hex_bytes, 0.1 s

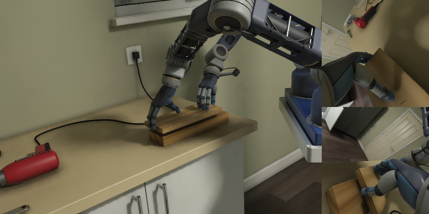R 137 382 1083, -12 96 -25, -44 -27 -86, 61, tips 13 2 104, 18 75 106, 3 75 105, -10 77 102. L -27 387 1004, 15 98 9, 82 -17 55, 81, tips 13 19 99, 18 -98 99, 4 -98 101, -10 -98 97. Camera 461, -3 32 95, 99 10 0

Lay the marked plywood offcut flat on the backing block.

8137A682E8008008016E0800800800800800800800800800800800800813837848800800801000800800800800800800800800800800800800
